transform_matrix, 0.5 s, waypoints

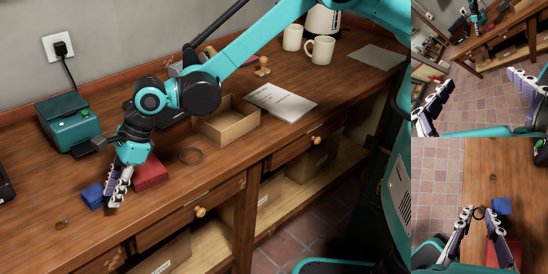R 768 90 68, 38 26 -89, 57 -82 0, 28. L 237 432 242, 81 -36 -47, -56 -72 -40, 116. Camera 476 630 674, 11 -78 -62, -99 -12 -2
right matrix: 0.732 0.568 0.376 0.768 0.505 -0.823 0.259 0.090 0.457 0.000 -0.890 0.068; gripper: 0.028
left matrix: 0.192 -0.560 0.806 0.237 -0.588 -0.723 -0.362 0.432 0.785 -0.405 -0.468 0.242; gripper: 0.116

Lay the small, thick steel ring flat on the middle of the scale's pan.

right matrix: 0.829 0.362 0.426 0.760 0.324 -0.932 0.160 -0.093 0.455 0.005 -0.891 0.096; gripper: 0.000
left matrix: 0.192 -0.559 0.806 0.237 -0.589 -0.723 -0.361 0.432 0.785 -0.406 -0.468 0.242
